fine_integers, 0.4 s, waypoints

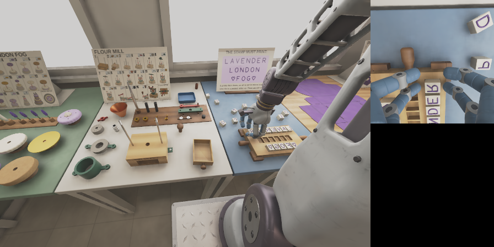R 655 -148 43, 1 2 -100, 100 0 1, 33, tips 18 -25 131, 18 24 131, -18 26 148, -18 -29 148. Base. Camera 322 182 489, 67 -7 -73, -10 -99 0
65482,-14776,4264,-22199,-22175,-339,3299,1842,-2473,13054,1842,2426,13061,-1842,2646,14832,-1842,-2879,14769,0,0,0

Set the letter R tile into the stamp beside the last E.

65650,-14694,6022,-22191,-22167,-366,3336,1842,-2480,13051,1842,2447,13070,-1842,2718,14789,-1842,-2460,14879,1,16,0
